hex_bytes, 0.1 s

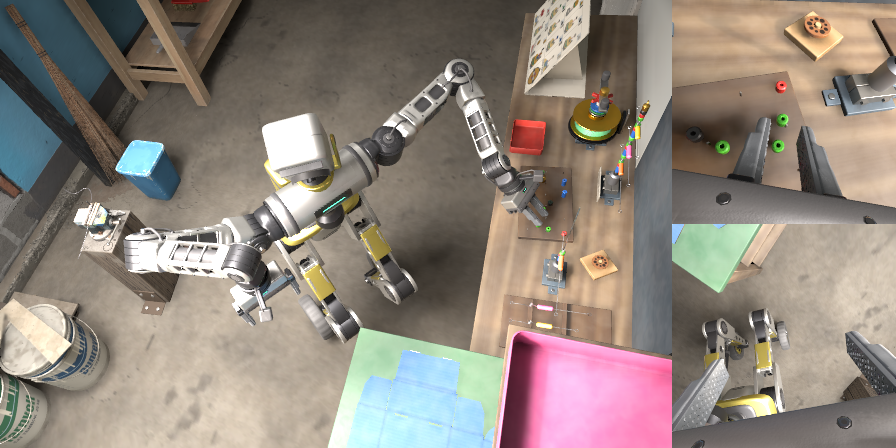R -339 1034 452, 0 100 0, -83 0 -56, 110. L 340 1325 785, 56 70 -43, -60 0 -80, 26. Base. Camera 1388, -16 84 52, 98 19 0

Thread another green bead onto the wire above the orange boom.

8008008008008008000007B2802849800800800C2F800800800
